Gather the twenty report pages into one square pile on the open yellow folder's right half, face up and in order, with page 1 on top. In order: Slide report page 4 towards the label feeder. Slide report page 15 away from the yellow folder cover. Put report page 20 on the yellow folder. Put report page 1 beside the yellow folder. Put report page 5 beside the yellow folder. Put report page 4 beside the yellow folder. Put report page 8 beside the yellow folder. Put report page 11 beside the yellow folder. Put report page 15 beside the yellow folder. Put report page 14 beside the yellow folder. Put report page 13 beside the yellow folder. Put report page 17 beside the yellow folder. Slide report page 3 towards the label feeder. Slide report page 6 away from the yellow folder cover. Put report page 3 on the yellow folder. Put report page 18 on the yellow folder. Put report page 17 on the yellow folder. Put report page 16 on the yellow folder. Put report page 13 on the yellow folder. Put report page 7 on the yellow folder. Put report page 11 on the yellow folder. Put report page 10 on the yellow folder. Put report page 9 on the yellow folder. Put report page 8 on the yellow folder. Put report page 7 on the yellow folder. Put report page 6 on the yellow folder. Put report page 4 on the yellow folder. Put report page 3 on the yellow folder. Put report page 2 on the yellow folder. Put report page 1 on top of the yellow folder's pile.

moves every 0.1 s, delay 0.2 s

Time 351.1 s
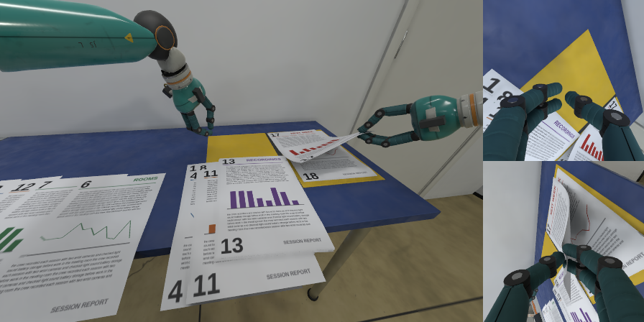C535 R583550350448557563537582456000t500493647i512507647m488506648e624460264 L474551367522591536548458577003t500510645i512490647m488491646e417497286 E500535

R507525492495500496500
R503511497
hold
hold
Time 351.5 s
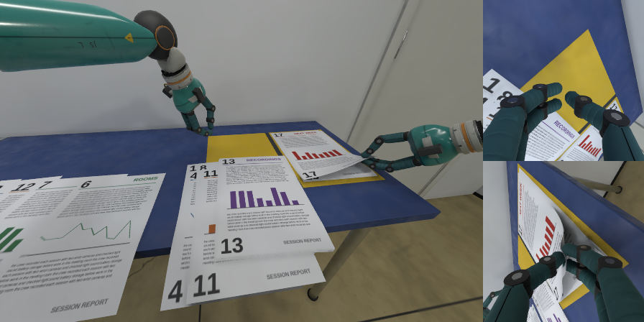C535 R588564345452566557543575449000t500493647i512507647m488506648e622465267 L474551367522591536548458577003t500510645i512490647m488491646e417496286 E500535

hold
R502501498
R504502496
R503502496t500504498i500498499m500498499
Rt500497499i500504499m500504499
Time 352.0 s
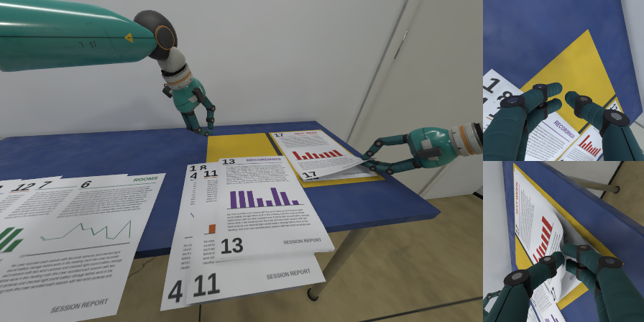C535 R588565344452567557543574449000t500493647i512507647m488506648e622465267 L474551367522591536548458577003t500510645i512490647m488491646e417496286 E500535

Rt500492499i500507499m500508499
Rt500491499i500508500m500508499
hold
Rt500497500i500503500
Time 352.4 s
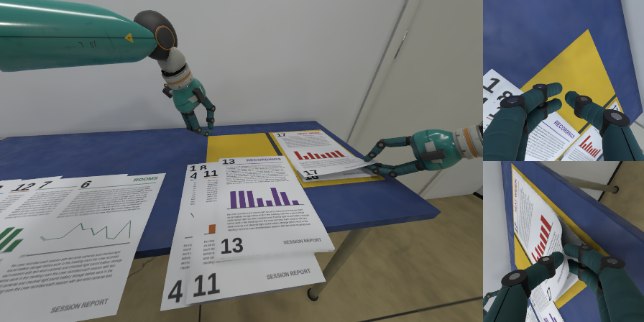C535 R589566343452567557543574449002t500490646i512509646m488509647e622466266 L474551367522591536548458577003t500510645i512490647m488491646e417497286 E500535

Ri500501500m500501500
R502500498
R511498487
R521496474501500501500t500498500i500502500m500502500
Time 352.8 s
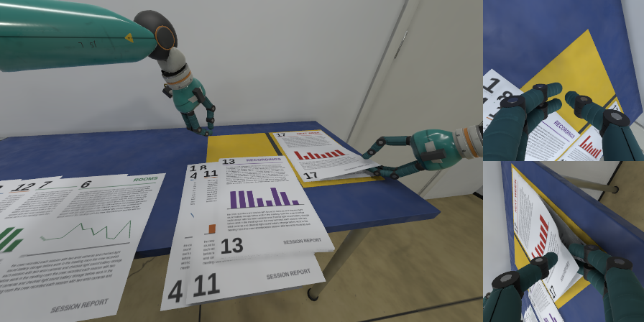C535 R589566343452567557543574449014t500484646i512515647m488515646e622466266 L474551367522591536548458577003t500510645i512490647m488491646e417497286 E500535

R525489470503499503500
R524482472505498504500m500502500
R522476474507497506500
R519474477508496507500e515492469
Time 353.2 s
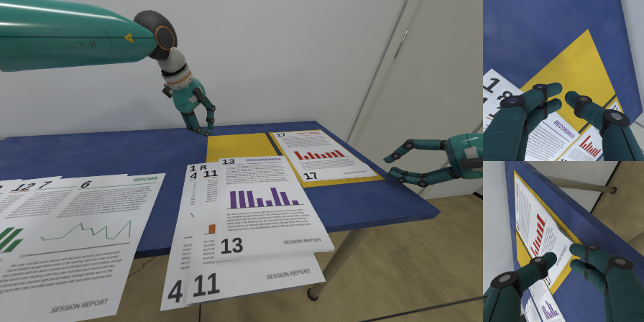C535 R598562333450564559541577451017t500482646i512516647m488516646e628463258 L474551367522591536548458577003t500510645i512490647m488491646e417497286 E500535

R511483486
hold
R499500501500500501500
R500500501
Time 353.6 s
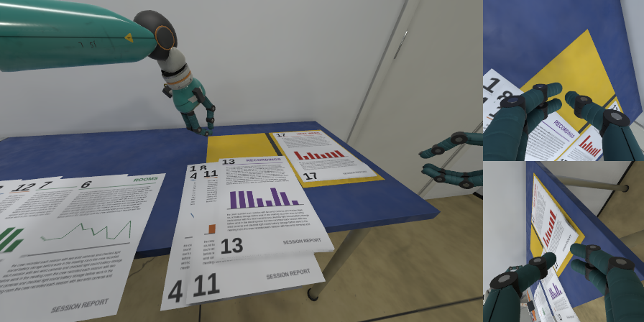C535 R604553325444555562537583460018t500482646i512517647m488517647e634459246 L474551367522591536548458577003t500510645i512490647m488491646e417497286 E500535

hold
hold
B499501500
B498504499
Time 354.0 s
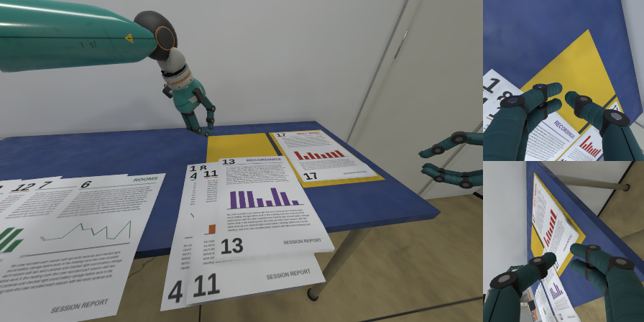C535 R604553325444555562537584459018t500482646i512517647m488517647e634459246 L474551367522591536548458577003t500510645i512490647m488491646e418497286 E500535

B497506498
B495508498
B493511498
B492514497
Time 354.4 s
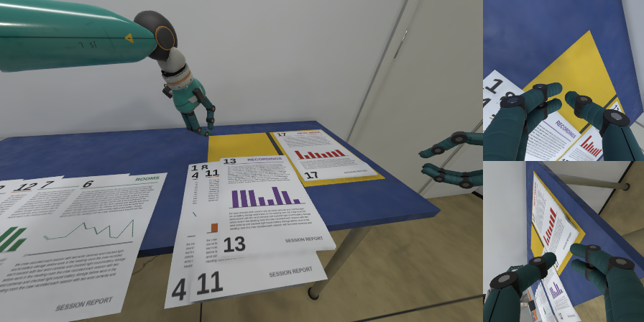C535 R604553325444555562537584459018t500482646i512517647m488517647e634459247 L474551367522591536548458577003t500510645i512490647m488491646e418497286 E500535

B491516496
B490518496
B489519496
B487522495
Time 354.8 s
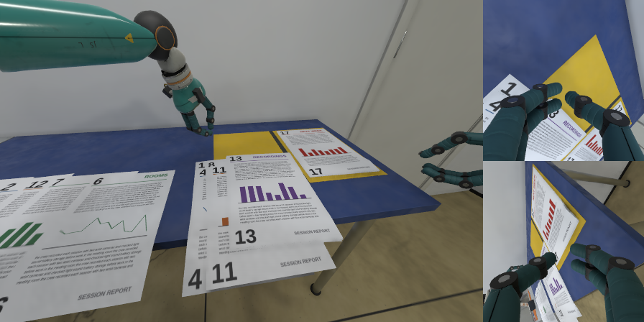C535 R604553325444555562537584459018t500482646i512517647m488517647e635459247 L474551367522591536548458577003t500510645i512490647m488491646e418497286 E500535

B486524494
B485526494
B484528493
B483529493
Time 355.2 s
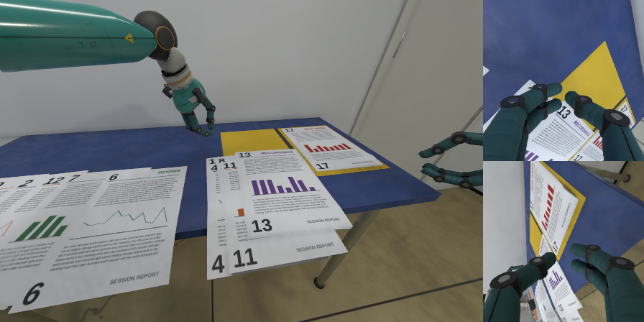C535 R604553325444555562537584459018t500482646i512517647m488517647e635459248 L474551367522591536548458577003t500510645i512490647m488491646e419497286 E500535

B482531493
B481532493
B480534492
B480535491
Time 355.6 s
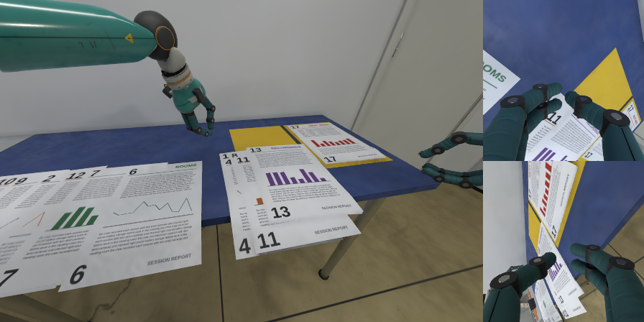C535 R604553325444555562537584459018t500482646i512517647m488517647e636459248 L474551367522591536548458577003t500510645i512490647m488491646e419497287 E500535

B479536491
B478537492
B478538492
B478539491
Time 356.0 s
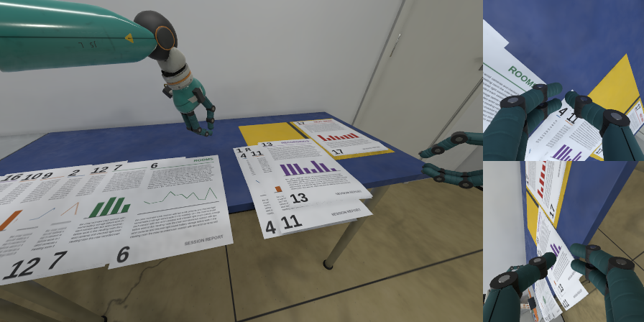C535 R604553325444555562537584459018t500482646i512517647m488517647e636459248 L474551367522591536548458577003t500510645i512490647m488491646e419497287 E500535

B478539490
R500500500 B477539491
B477539491
B477539491
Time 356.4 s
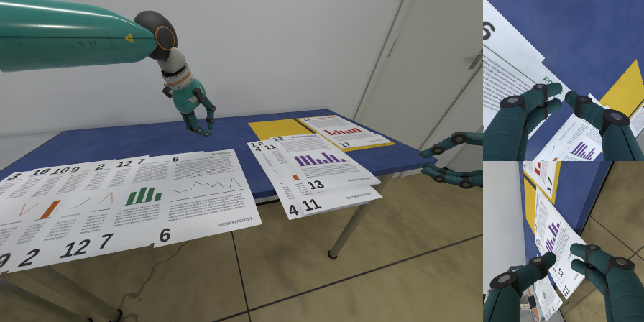C535 R604553325444555562537584459018t500482646i512517647m488517647e636459248 L474551367522591536548458577003t500510645i512490647m488491646e420497287 E500535

B477540490
B478540491
B478539491
B478538491
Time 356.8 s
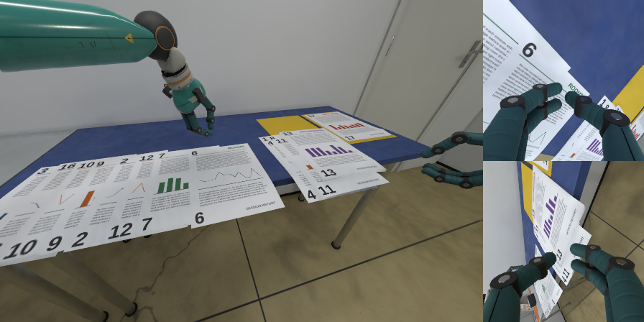C535 R604553325444555562537584459018t500482646i512517647m488517647e636459248 L474551367522591536548458577003t500510645i512490647m488491646e419497287 E500535

B478537491
B479536492
B479536492
B480535492
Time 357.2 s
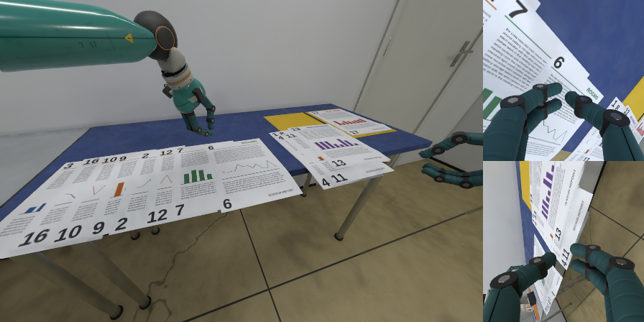C535 R604553325444555562537584459018t500482646i512517647m488517647e636459248 L474551367522591536548458577003t500510645i512490647m488491646e419497287 E500535

B481533492
B482532492
B482530493
B483528493
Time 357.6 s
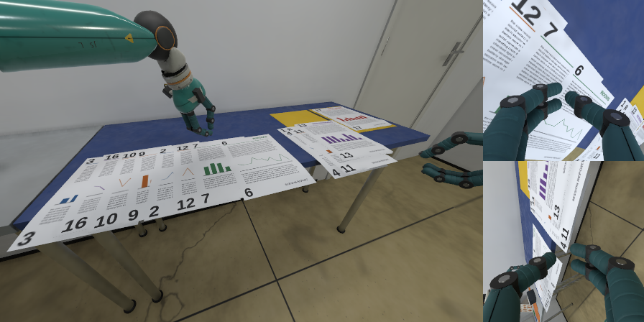C535 R604553325444555562537584459018t500482646i512517647m488517647e636459248 L474551367522591536548458577003t500510645i512490647m488491646e419497287 E500535

B485527494
B486525494
B487522495
B488520495
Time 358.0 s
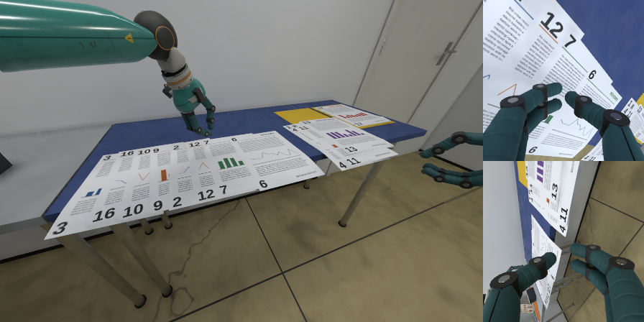C535 R604553325444555562537584459018t500482646i512517647m488517647e635459248 L474551367522591536548458577003t500510645i512490647m488491646e419497287 E500535

B489518496
B490516496
B492514497
B493512497
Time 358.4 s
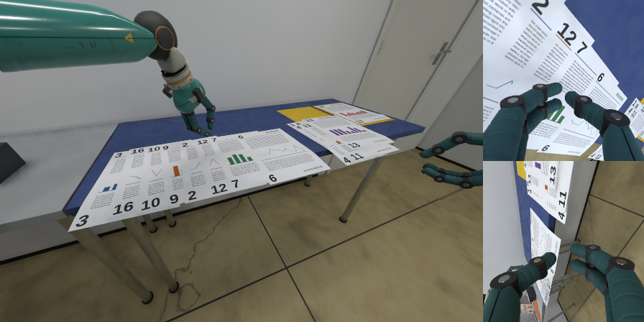C535 R604553325444555562537584459018t500482646i512517647m488517647e635459247 L474551367522591536548458577003t500510645i512490647m488491646e418497286 E500535

B495509498
B496507499
B498505499
hold
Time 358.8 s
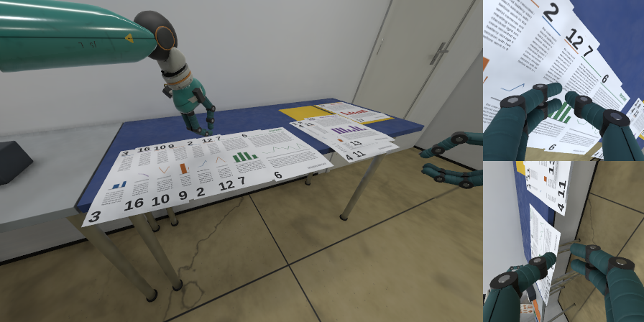C535 R604553325444555562537584459018t500482646i512517647m488517647e635459247 L474551367522591536548458577003t500510645i512490647m488491646e418497286 E500535

hold
hold
hold
hold
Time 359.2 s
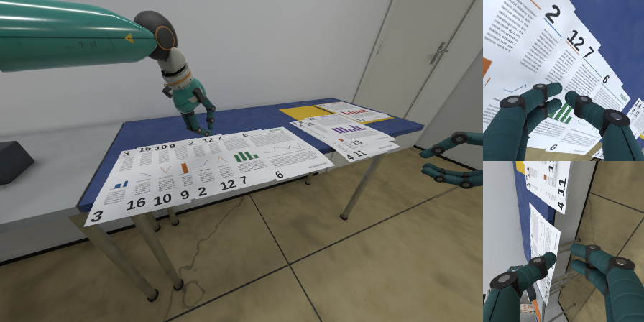C535 R604553325444555562537584459018t500482646i512517647m488517647e634459246 L474551367522591536548458577003t500510645i512490647m488491646e417497286 E500535

hold
hold
R480509497501498501500
R459517494503497503500
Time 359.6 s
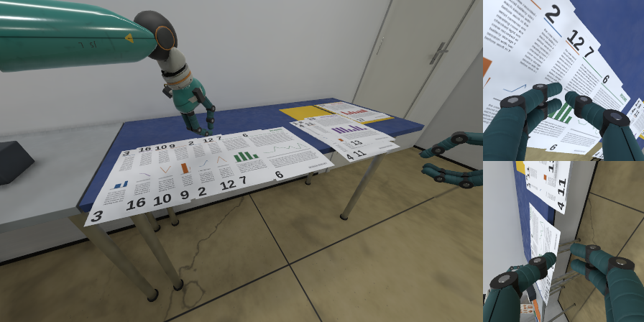C535 R604553325444555562537584459018t500482646i512517647m488517647e634459246 L474551367522591536548458577003t500510645i512490647m488491646e418497286 E500535

R451521493503497504500
R452520493503496503500
R452520493503496503500
R452520492503497504500
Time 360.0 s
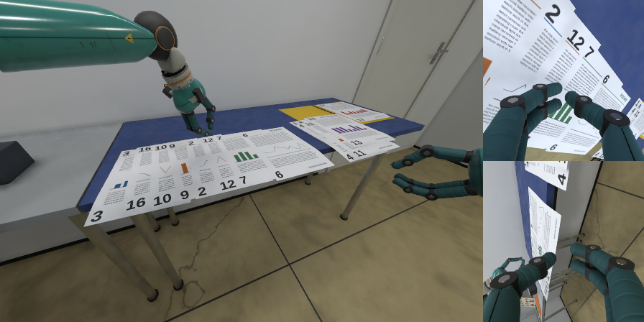C535 R587560323439550561535587464018t500482646i512517647m488517647e633466249 L474551367522591536548458577003t500510645i512490647m488491646e418497286 E500535

R453520492503497504500
R453519493503496503500e489529513
R453520493503496503500e486530513
R452520493503496503500e484534511
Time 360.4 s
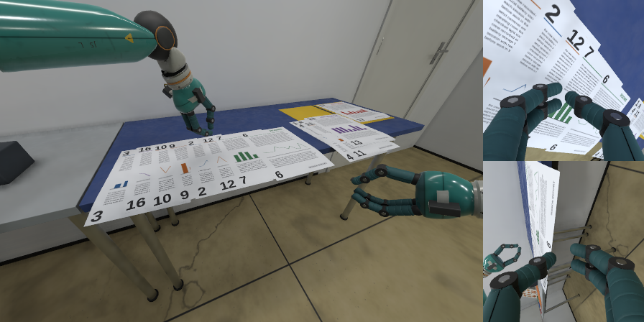C535 R565569319433544560532590470018t500482646i512517647m488517647e631478253 L474551367522591536548458577003t500510645i512490647m488491646e418497286 E500535

R452519494504497503500e482534510
R452521492503497504500 L501504500
R452520493503496504500 L507515503500501500500
R453520493503496503500 L512528506
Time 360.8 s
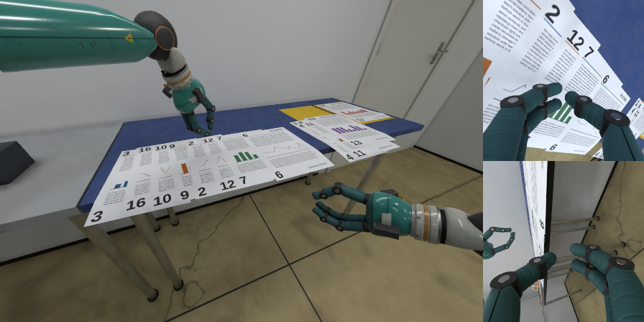C535 R544578316427537558528593476018t500482646i512517647m488517647e624492258 L474552367522591536548458577003t500510645i512490647m488491646e418496286 E500535

R453521493503497503500 L511535506500501500500
R453520494503497503500 L508534504
R453519496502497503500 L504526501
R454517502502497503500 L501516500
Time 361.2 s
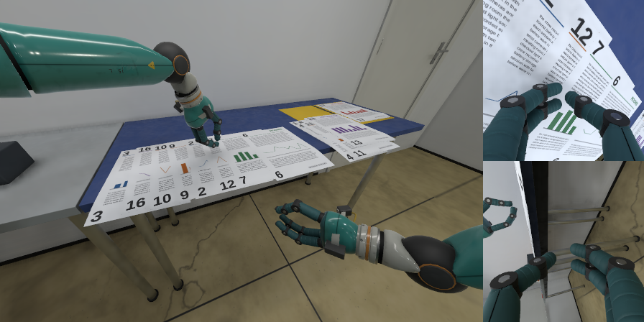C535 R522586313422530555524595482018t500482646i512517647m488517647e612508261 L478564369523591535549458576003t500510645i512490647m488491646e425500286 E500535

R457515513 L499507501
R461513525 L499503500
R466508532500500500500 L500501500
R472504535
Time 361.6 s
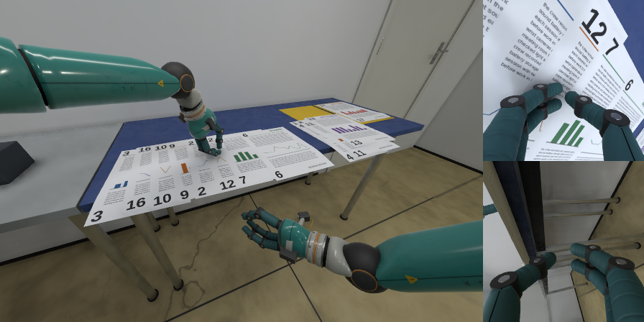C535 R502593316419526553521597486018t500482646i512517647m488517647e596520265 L479570370523591535549458576003t500510645i512491647m488491646e429503286 E500535

R477501537
R481496535
R488479522 Lm500499501
R496461508e524478512 Li500499501
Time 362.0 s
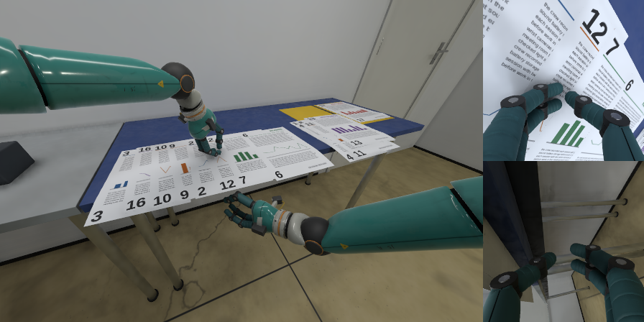C535 R490595331419525552521597486018t500482646i512517647m488517647e578522271 L479570369522591535549458576002t500510645i512491646m488491646e429503286 E500535

R501454501e534476509 Li500498501
R500457499
R496472497 L500501500
R492487495
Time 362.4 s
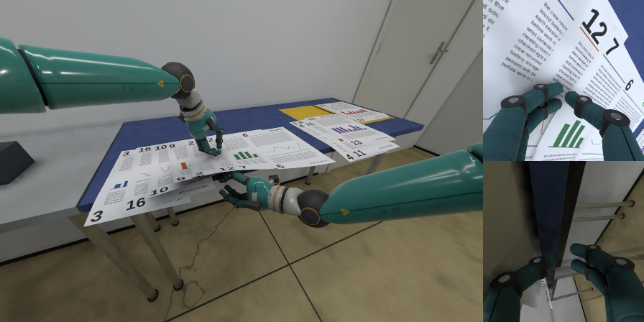C535 R488579335419526553522597486018t500482646i512517647m488517647e583514276 L479570369522591536549458576002t500510645i512491647m488491647e428503286 E500535

R487497492
R483500490 Lm500498500
R484502490 Li500497501
R487502493
